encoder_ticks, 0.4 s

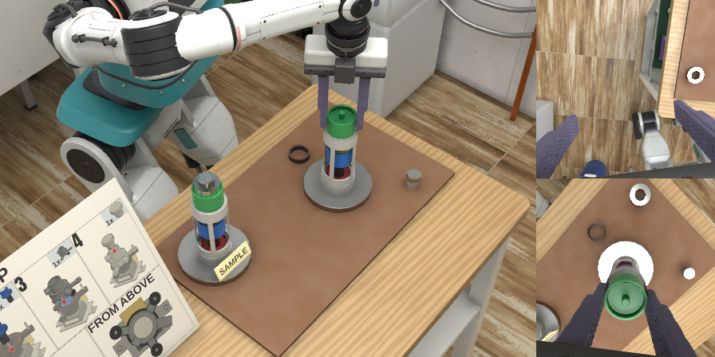R joints 122 24 -111 85 -60 86 123, 488 -116 186, 0 0 -100, 93 37 0, 50. L joints 121 46 -95 99 114 -103 55, 430 220 242, 0 0 -100, 0 -100 0, 128. Torso joints 302. Base. Camera 864 -1067 1191, -32 58 -75, 89 46 -2
3438,2322,779,3017,1362,3028,3443,50,3425,2566,964,3174,3349,875,2678,128,302,0,0,2048

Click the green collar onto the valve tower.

3420,2324,772,3027,1348,3007,3448,40,3423,2563,963,3169,3348,875,2675,128,302,0,0,2048
